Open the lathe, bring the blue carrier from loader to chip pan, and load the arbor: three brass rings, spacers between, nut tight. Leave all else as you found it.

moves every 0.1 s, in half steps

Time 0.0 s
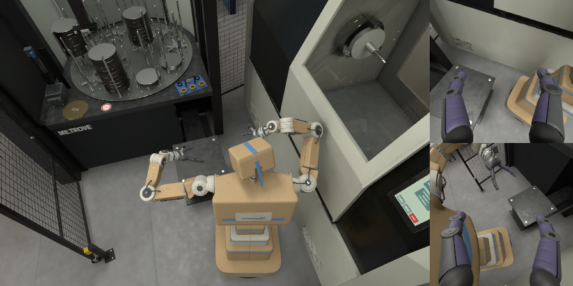C554 R520823481426567506524518595126t500426646i500574647e618803481 L448873496576552539554483418126t500575646i500426647e391844412

R503498497 L501496498
E493498
E475494
L503498497 E447489
E415482
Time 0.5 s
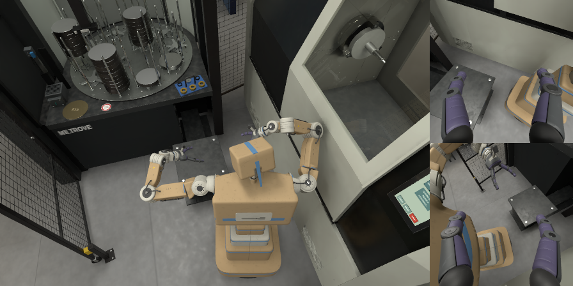C554 R520823480426567506524518595126t500426646i500574647e618803481 L448873496576552539554483418126t500575646i500426647e391844412

E386476
E363470
E345466
L502496498 E333464
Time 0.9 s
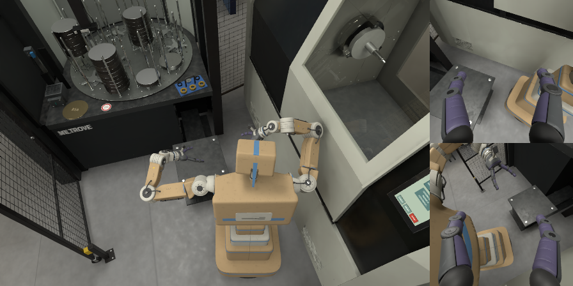C554 R520823480426567506524518595126t500426646i500574647e618803481 L448873496576552539554483418126t500575646i500426647e391844412

E331464
E336465
E350467
E371472
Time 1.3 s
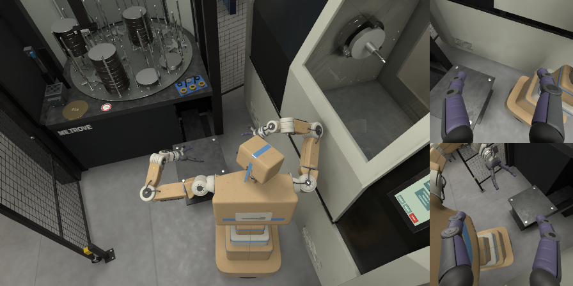C554 R520823480426567506524518595126t500426646i500574647e618803481 L448873496576552539554483418126t500575646i500426647e391844412

E397478
E429485
hold
hold
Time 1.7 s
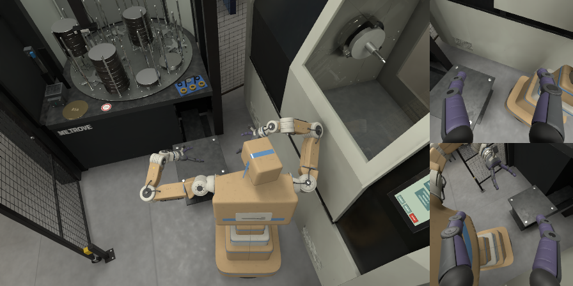C554 R520823480426567506524518595126t500426646i500574647e618803481 L448873496576552539554483418126t500575646i500426647e391844412

hold
hold
hold
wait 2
B499501498
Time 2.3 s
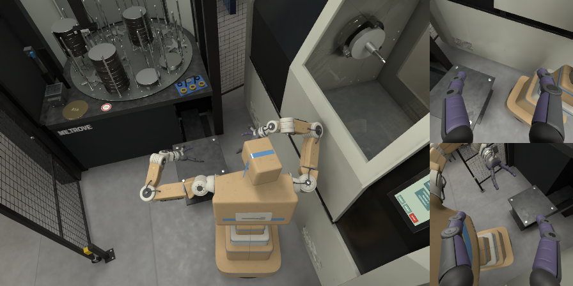C554 R520823480426567506524518595126t500426646i500574647e618803481 L448873496576552539554483418126t500575646i500426647e391844412

B496504491
B491510480
B486517468
B481523457
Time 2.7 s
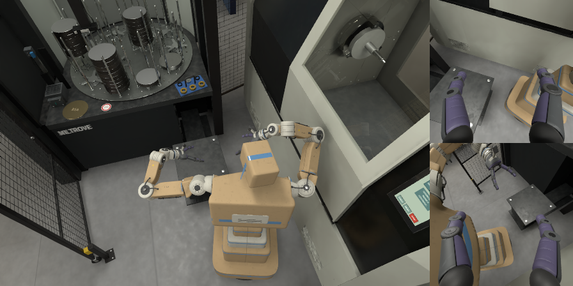C554 R520823477426567511531518593126t500426646i500574647e617802473 L449873497578552534548483414126t500575646i500426647e387844416

B476528446
B473532438
B470536431
R502498500 B468540425
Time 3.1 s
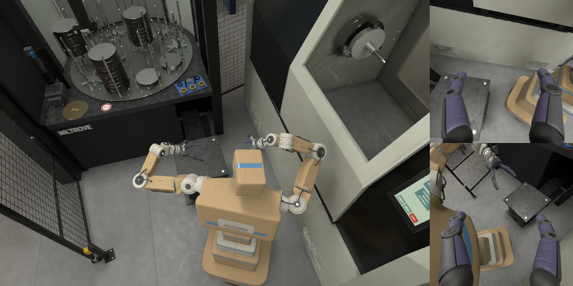C554 R519823469429567523545518587126t500426646i500574647e614802447 L452873500583552521534483407126t500575646i500426647e377844431

B466542420
B466542421
B465543419
B467542422
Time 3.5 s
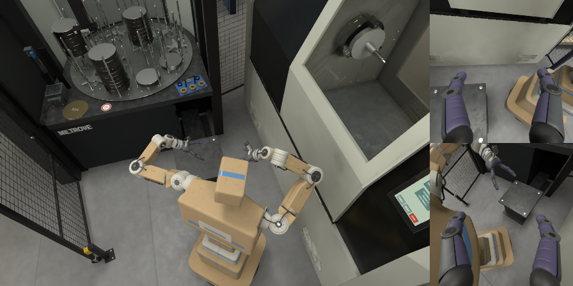C554 R513823456437567540566518573126t500426646i500574647e602802414 L457873503585552499509483402126t500575646i500426647e368844454

B469539426
B471536432
B475530443
B479525453
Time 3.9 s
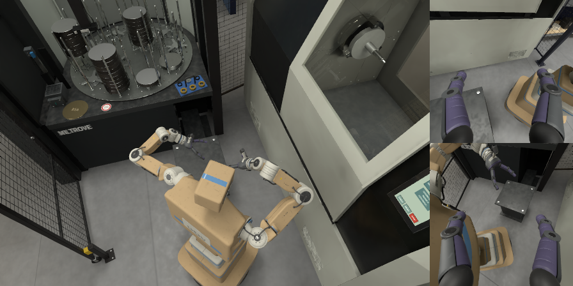C554 R508823448446567551579518559126t500426646i500574647e586803389 L461873504584552483490483402126t500575646i500426647e365844474

B483519463
B488513473
B494507486
hold
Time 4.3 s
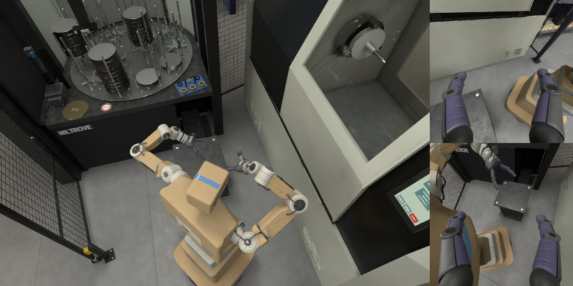C554 R506823445450567555582518554126t500426646i500574647e578803379 L463873505582552477484483403126t500575646i500426647e365844482

hold
hold
hold
R498496496 L498496496
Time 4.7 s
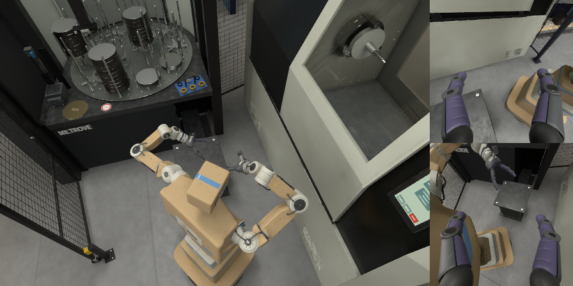C554 R506823445450567555582518554126t500426646i500574647e578802379 L463873505582552477484483403126t500575646i500426647e364844482

R500490496e499492498 L499488498e504498503
R500478496e500478496 L501476497e507494505
R500464496e499462494 L501462497e509484504
R500452496e497452495 L500452496e507474505
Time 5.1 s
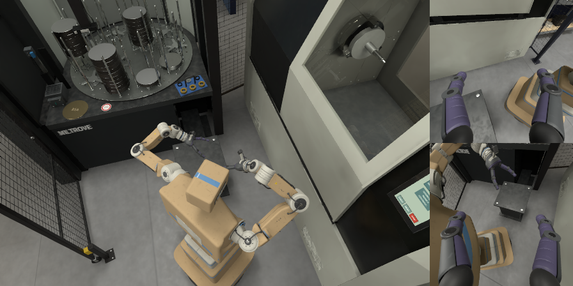C554 R506818445450567555582518554126t500426646i500574647e578798378 L463868505583552478484483403126t500575646i500426647e365843483

R501442497e495446494 L498442496e508468507
R499446498e495450494 L498446496e508466507
R498456496e496456497 L501454497e505464506
R500460496e499460498 L501458497e505464504
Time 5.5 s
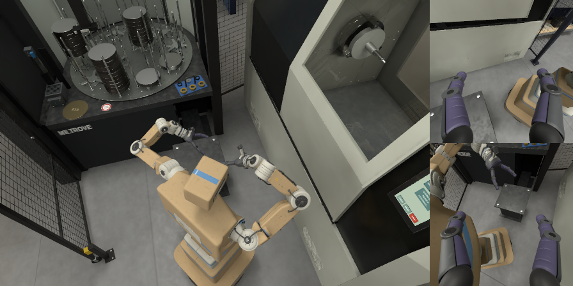C554 R506808445450567555582518554126t500426646i500574647e577787377 L463858505582552478484483403126t500575646i500426647e367837483

R501456497e499458498 L501456497e504462503
R501454497e498456496 L501454497e504462503
R500460496e499460498 L500458496e504466503
R500460496e499460498 L498458496e505466502
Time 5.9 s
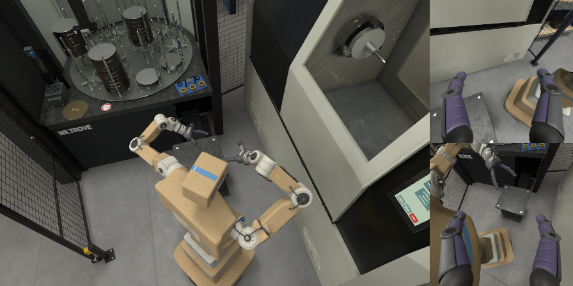C554 R506799445450567555582518554126t500426646i500574647e577778376 L463849505582552477484483403126t500575646i500426647e368829484

R501456497e499458498 L499456498e505464502
R501450497e498454496 L501450497e506460503
R501454497e498454496 L500452496e506462503
R500456496e499456498 L500454496e506464503
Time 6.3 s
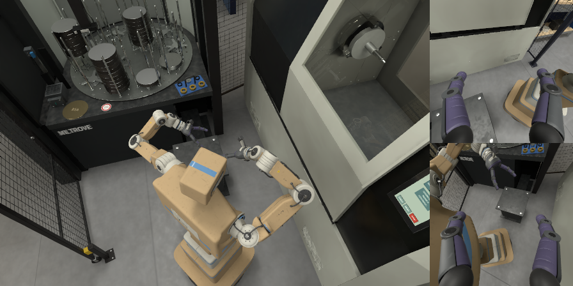C554 R506791445449567555582518554126t500426646i500574647e577769375 L463841505582552478484483403126t500575646i500426647e369822484

R500460496e502460499 L501460497e506466503
R501472497e503468501 L501472497e507474501
R501486497e502484499 L498484496e507490501
L498494496
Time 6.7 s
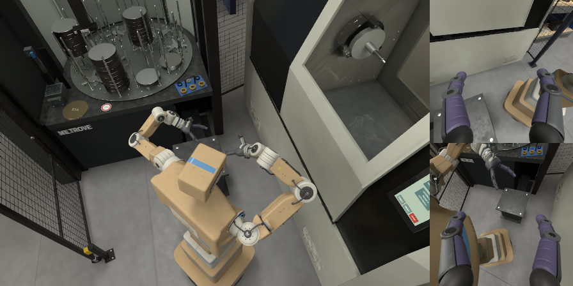C554 R506785445450567555582518554126t500426646i500574647e577762375 L463835505582552477484483403126t500575646i500426647e370817484

hold
hold
hold
R500496496478528523500t500503500i500497500 L497508495509504500500e494494497
R500498496457558547500t500512500i500488500e501496497 L493524495520510499500e486490491
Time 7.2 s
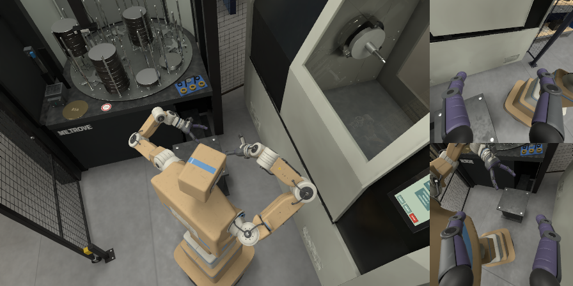C554 R506785445450567554585526546126t500426646i500573647e577762375 L463836505582552478483485403126t500575646i500426647e370818484

R500498496446570557500 L490536494527514500500e481488485
R500496496446572557500t500510500i500489500 L487542493531516500500e483492484
R500498496446572557500t500507499i500490499e499496498 L487546493535518498500
R501498497448570556500t500506500i500489500 L487548493535518498500
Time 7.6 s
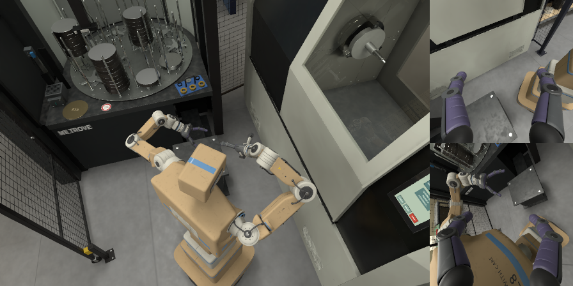C554 R506785445450567555573567484102t500440646i500559647e577762375 L461846504580556480472507404126t500575646i500426647e366817480

R500496496447570559500t500506500i500489500 L486548491535518498500
R500496496447570559500t500506500i500488500e498500501 L485546492534518500500
R500498496446572557500t500507500i500489500e500494496 L483544493534518500500
R500498496446572557500t500508500i500488500 L482544491534518500500
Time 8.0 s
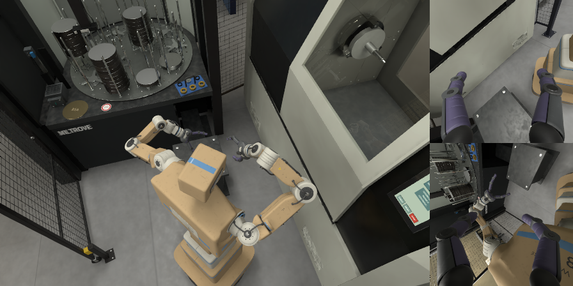C554 R506785445450567555519570431081t500448646i500545647e577762374 L458856503579559484460530414126t500575646i500426647e365821476

R498498496446570557500t500508500i500488500e498502505 L479544490534520500500
R501498497446570557500t500508500i500488500e499496498 L479544490534520500500
R501496497446572557500t500508500i500490500 L479542490534520500500
R500496496447572559500t500508500i500495500 L478540489532520501500
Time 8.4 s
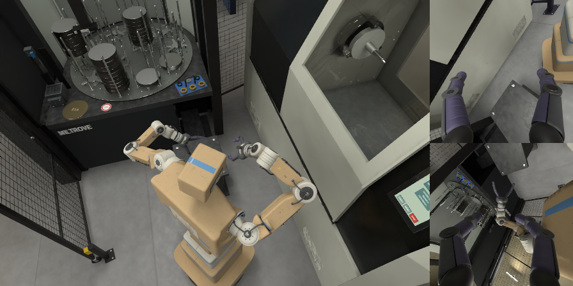C554 R506785445450567555455534417058t500458646i500532647e577762374 L453866502577562488449550430126t500575646i500426647e363824471

R500498496445572560500t500511500i500496500e499498498 L476540488533520503500
R500498496446570557500t500511500 L477540490533520503500
R500498496444572558500t500508499i500486497 L474540489535520502500
R499498498447570559500t500504500i500499500e499502503 L472540490533520503500
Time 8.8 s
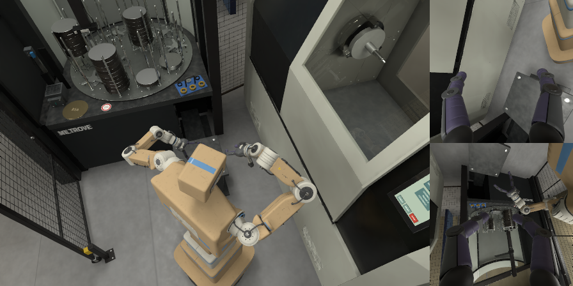C554 R506785445450567554416477451040t500470646i500526646e577762375 L448876500575566492439564453126t500575646i500426647e361826465

R501496497447570559500e502496495 L472538490533520503500
R504494495452568554500 L472538490533520503500e495514469
R513482500475546540500 L469538489533520503500
R528466506501526524500 L469538487533522503500
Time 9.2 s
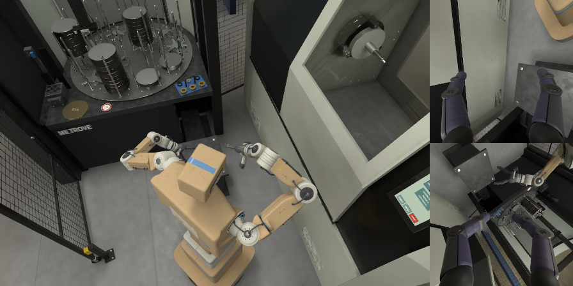C554 R506785445450566556420440499039t500471646i500527647e578762374 L443884499573568497433570475126t500575646i500426647e359828458

R543450509517518516500 L469538487532522506500
R551442512525520514500 L469536489532520506500
R556436512528520515500 L467538488532520506500
R554436513529520517500 L464538487532520506500
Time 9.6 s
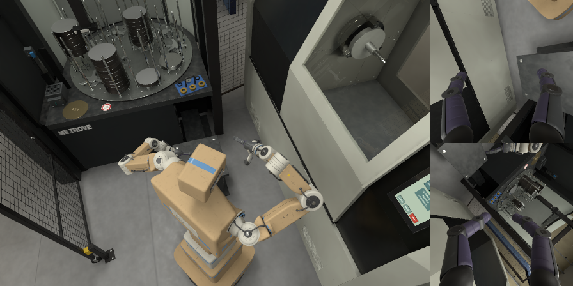C554 R517772449452549573429429501040t500471646i500527647e583766366 L435893497571571502429570506126t500575646i500426647e357829451

R555436514527522518500 L464538487533520508500
R555434514527522518500 L464538487533520508500
R557436511529522517500 L464538487533520508500
R558436508529522517500 L463538485534520509500
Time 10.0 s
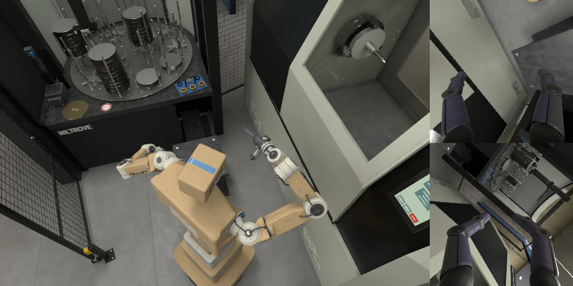C554 R529759453460529587438421497040t500471646i500527647e587770361 L427902495568573509429563533126t500575646i500426647e356829445

R563438504527522518500 L462540484532520510500
R567438495526524516500 L464540483532520510500
R571442486526526516500 L464540483532518510500
R576442477524526517500 L465542480532518510500
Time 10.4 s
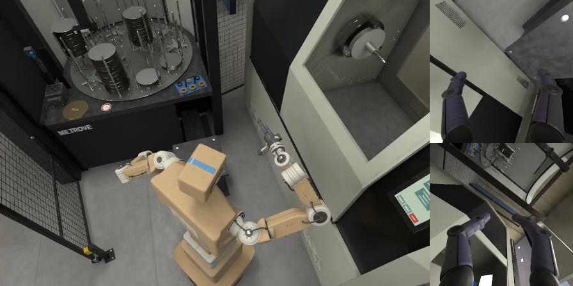C554 R544745453474507596447416492040t500471646i500527647e590774355 L419911492565574517432547556126t500575646i500426647e356829438

R577446474524524517500 L468542478531518513500
R580444472525524518500 L469544475531520513500
R582444471525526518500 L471544474531520513500
R582444471523526518500 L473546474532520515500
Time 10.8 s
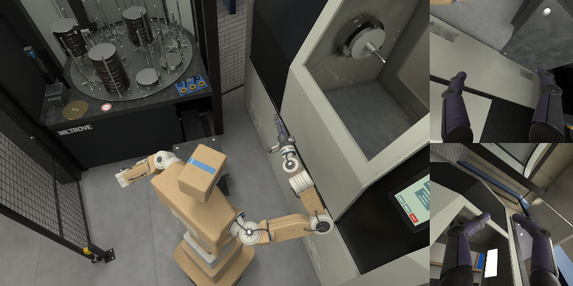C554 R558735449488490599455412486040t500471646i500527647e592778347 L413920489562575523437530572126t500575646i500426647e356831432

R579448466523526518500 L476546472531520516500
R581452460523526518500 L482546469531520516500
R580454454524526517500 L488546468530518514500
R582458449523526518500 L493548465530520514500
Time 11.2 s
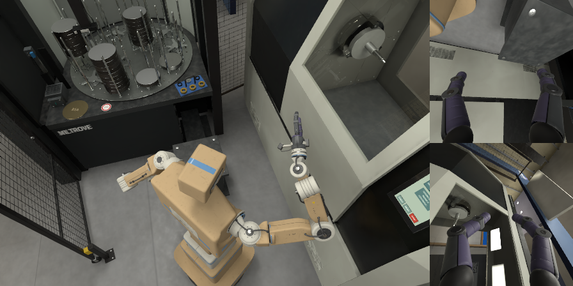C554 R576724441509475596463409479040t500471646i500527647e593781342 L409930483559575531447506585126t500575646i500426647e359834426

R582462442523526518500 L501548463531520516500
R579466439523526518500 L508548462529520517500
R580466436523526518500 L516548460528522515500
R580466436521526519500e499504471 L525546460528522515500
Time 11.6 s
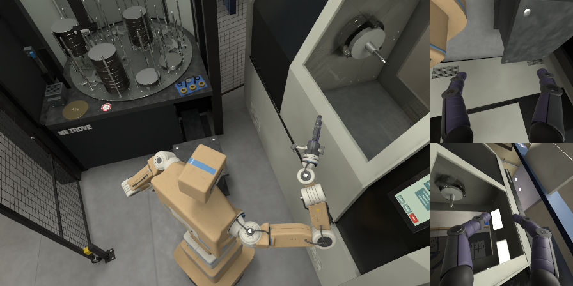C554 R596716428532461586471409470040t500471646i500527647e594784335 L410942475556573539463480591126t500575646i500426647e364840422

R577470435521526519500e498502470 L533542460530522514500
R573476433521526519500e498502474 L540540459529522512500
R572480427522526520500e497504472 L548536462527524513500
R571484425521526519500 L556532464527524513500
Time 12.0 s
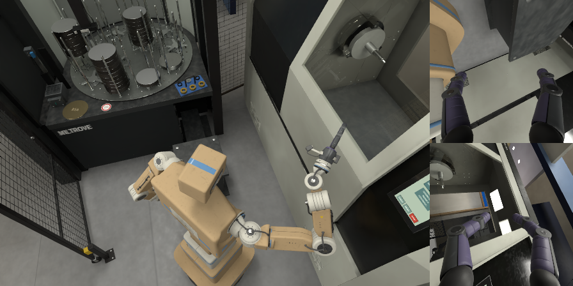C554 R614711413553455572477411461040t500471646i500527647e593784329 L419951467557569545482458589126t500575646i500426647e373847419

R569486424521526519500 L561528466528522510500
R570490421520526521500 L568524467528524510500
R565492421520524521500 L572520470528524510500
R565496417520524521500 L576518472527524509500
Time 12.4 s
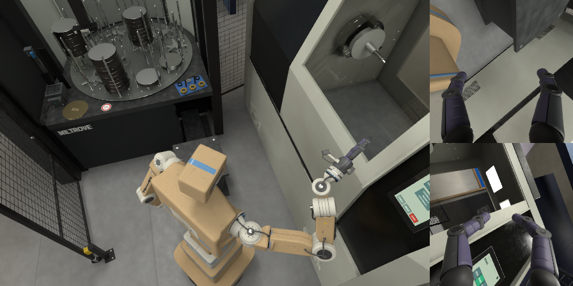C554 R627709398569455557481414453040t500471646i500527647e592785324 L431956461559565548499442581126t500575646i500426647e383854417

R564502420520524521500e495496478 L562514477522520507500
R562506419520524521500 L545510483516514505500
R560510420521524523500 L522506491508508503500
R560516420520524526500
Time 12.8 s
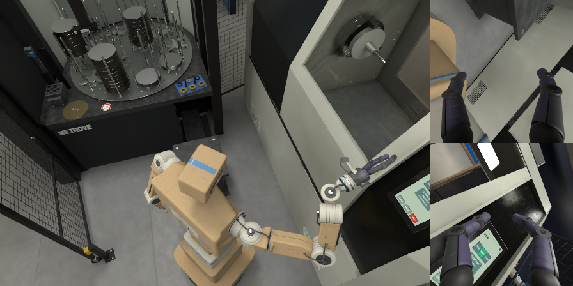C554 R644711378585461535487420442040t500471646i500527647e591785320 L444959456563560549512430571126t500575646i500426647e391858417

R554522427518522527500 L496498502500500500500
R555530429518520527500 L498498501
R556538435516518528500
R555542440516518530500e501490506
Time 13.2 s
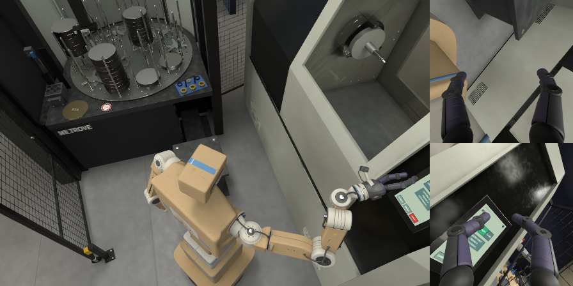C554 R657718362595475518493426434040t500471646i500527647e591785319 L444959456563560549512430570126t500575646i500426647e391858417

R541536454513514525500
R528524467509512518500
R513512482506506511500
hold
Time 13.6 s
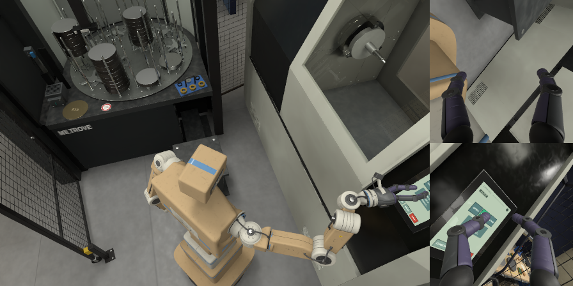C554 R665725354599487509497430429040t500471646i500527647e591784320 L444959456563560549512430571126t500575646i500426647e391858417

hold
hold
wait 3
R493494499 L496498500
R490492498
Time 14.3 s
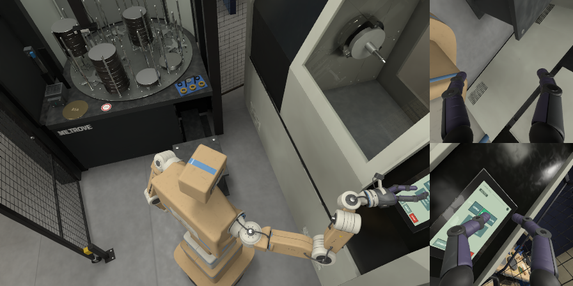C554 R664725354599488509498430428040t500471646i500527647e591784321 L443959456563560549512430571126t500575646i500426647e391858417

hold
hold
hold
R515504508
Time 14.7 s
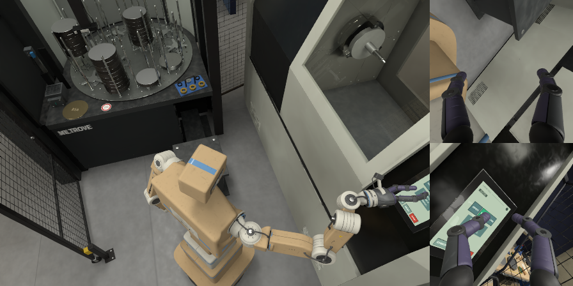C554 R664725354599488509498430428040t500471646i500527647e591784321 L443959456563560549512430571126t500575646i500426647e391858417

R537514515
R553522520497500499500
R561526522
R555522519
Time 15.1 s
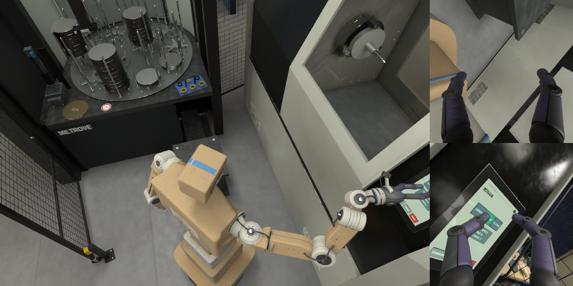C554 R673729357599489509498429429040t500471646i500527647e591786320 L443959456563560549512430571126t500575646i500426647e391858417

R541516515
R526510511
R517506507
R515502503
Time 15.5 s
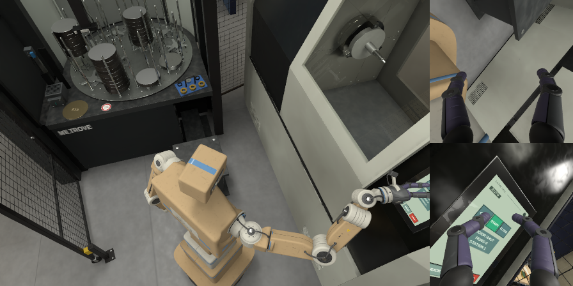C554 R683733360599488509498429429040t500471646i500527647e592786321 L443959456563560549512430571126t500575646i500426647e391858417

R513502504
R507500501
R500500500
R479490495
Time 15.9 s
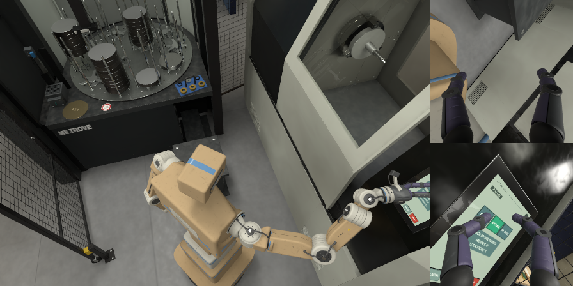C554 R684733361599488509498429429038t500473646i500527647e592786322 L443959456563560549512430571126t500575646i500426647e391858417

R453486488502502499500t500497501
R426500487505508497500e493512470
R411526490512514496500t500501500i500499500e492522463
R415556497519518497500t500510497i500486496
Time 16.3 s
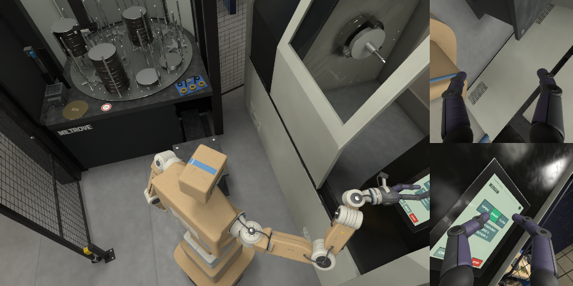C554 R674734359599486505494431428040t500471646i500527647e591789316 L443959456563560549512430571126t500575646i500426647e391858417

R430576504521518498500t500505500i500497500
R440588511523516501500t500513496i500481494
R446592512526510502500t500498501i500504501
R450598512529508508500i500505501
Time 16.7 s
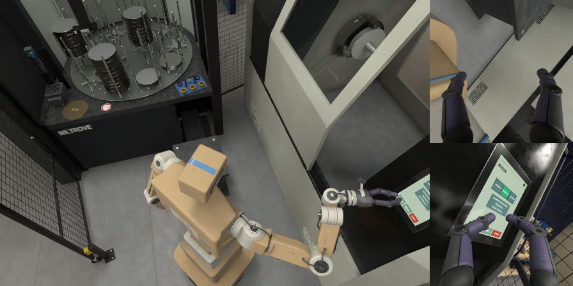C554 R659753360599486492485445418016t500482644i500514644e589799313 L443959456563560549512430571126t500575646i500426647e390858417

R456598507531506511500
R466600504530506514500
R470602499529506517500
R477602494531508520500
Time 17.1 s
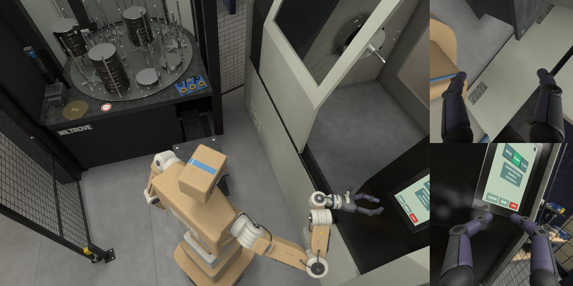C554 R651775361599497487487462408032t500476646i500524646e587812314 L443959456563560549512430571126t500575646i500426647e390858417

R485604488532510522500e480562506
R490602480530512523500e479558502
R493602474528512524500
R497596468526514525500
